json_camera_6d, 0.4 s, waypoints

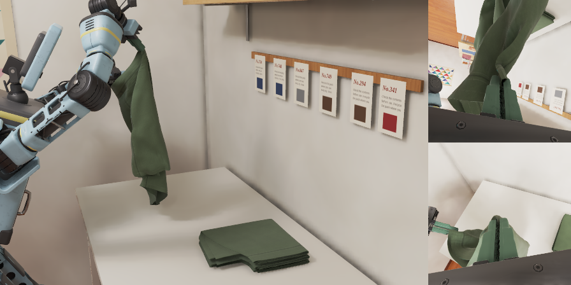R -257 -332 1735, 44 47 76, 82 13 -56, 3. L -350 -193 1951, 51 62 -59, 83 -17 54, 3. Base. Camera 1589, -3 -96 -26
{"right": {"position": [-0.257, -0.332, 1.735], "rotation": [0.368, -0.871, 0.327, 0.817, 0.134, -0.561], "gripper": 0.003}, "left": {"position": [-0.350, -0.193, 1.951], "rotation": [-0.231, 0.765, 0.601, 0.826, -0.173, 0.537], "gripper": 0.003}, "base": [0.000, 0.000, 0.000]}

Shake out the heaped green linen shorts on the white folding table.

{"right": {"position": [-0.263, -0.303, 1.716], "rotation": [0.242, -0.859, 0.452, 0.929, 0.071, -0.363], "gripper": 0.002}, "left": {"position": [-0.366, -0.234, 1.964], "rotation": [-0.270, 0.663, 0.699, 0.861, -0.159, 0.483], "gripper": 0.000}, "base": [0.000, 0.000, 0.000]}
